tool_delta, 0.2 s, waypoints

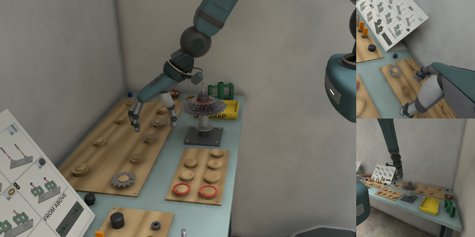R -82 410 811, -1 100 0, -100 -1 -8, 76, tips 15 1 125, 23 92 126, 7 92 126. Base. Camera 533, -2 44 90, 100 5 0

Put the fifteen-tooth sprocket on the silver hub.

R525538533500500496500t500501500i500500500m500500500 B500500500
